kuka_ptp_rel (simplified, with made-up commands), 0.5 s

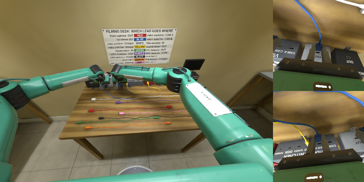R joints 88 -1 -99 60 69 -70 67, 759 81 56, 42 -1 -91, 0 100 -1, 20. L joints 88 36 -99 83 -110 64 -127, 761 217 56, 42 -1 -91, 0 100 -1, 20. Torso joints 585. Base. Head -4 43. Camera 139 -4 561, 73 -5 -69, -7 -100 0

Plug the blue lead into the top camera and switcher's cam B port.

R: PTP_REL {A1 -0.95, A2 -0.93, A3 0.72, A4 -4.30, A5 0.42, A6 1.51, A7 -3.70}
R: GRIP(0.0)
L: PTP_REL {A1 -0.52, A2 -1.55, A3 0.32, A4 -4.07, A5 0.98, A6 -0.85, A7 -2.61}
L: GRIP(0.0)
